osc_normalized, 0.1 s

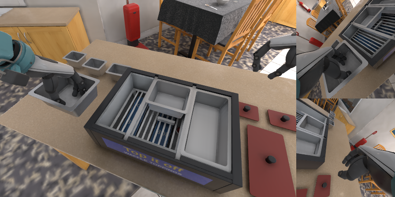R 517 -349 186, 0 0 -100, 82 58 0, 27, tips 15 26 125, 21 68 125, 4 67 125. L 427 223 159, -20 10 -98, -88 41 22, 40, tips 12 -33 124, 21 -95 125, 4 -81 127. Base. Head 0 50. Camera 182 0 457, 64 0 -77, 0 -100 0

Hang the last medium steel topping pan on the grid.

[0.000, 0.000, 0.000, 0.000, 0.000, 0.000, 0.45, 0.000, 0.000, 0.000, 0.000, 0.000, 0.000, 0.000, 0.000, 0.000, -0.040, -0.149, 0.014, 0.000, 0.000, 0.000, -1.00, 0.000, 0.000, 0.000, 0.000, 0.000, 0.000, 0.000, 0.000, 0.000, 0.000, 0.000, 0.000, 0.000, 0.000]
